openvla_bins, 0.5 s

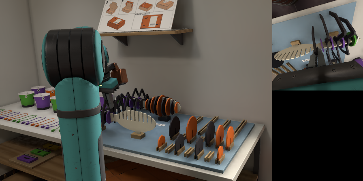R -112 62 1237, 20 88 42, -84 -7 54, 4. Camera 475, -6 -97 -22

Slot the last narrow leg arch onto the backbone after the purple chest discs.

129 139 130 128 128 128 0
